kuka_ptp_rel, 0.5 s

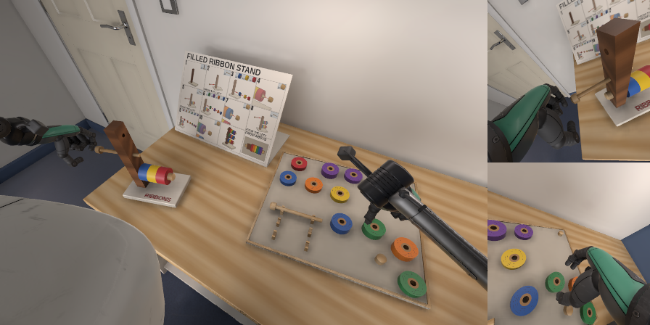R joints 89 75 -74 114 49 -93 90, 534 -393 93, 1 -1 -100, 60 -80 1, 57, tips 15 11 125, 24 83 125, 6 83 125, -10 40 66, -22 39 59. L joints 99 85 -80 99 91 -56 15, 563 408 132, -1 -17 -99, -100 4 0, 19, tips 17 -23 106, 17 -71 108, 7 -44 74, -10 -40 66, -21 -39 59. Torso joints 148. Base. Camera 178 -152 601, 67 17 -72, 20 -98 -4

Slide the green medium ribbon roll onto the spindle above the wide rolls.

R: PTP_REL {A1 -1.95, A2 -0.17, A3 -0.75, A4 -1.38, A5 -0.96, A6 1.57, A7 1.63}
R: GRIP(57.2)
L: PTP_REL {A1 -0.01, A2 0.04, A3 -0.01, A4 0.09, A5 -0.04, A6 0.02, A7 0.06}
L: GRIP(19.4)
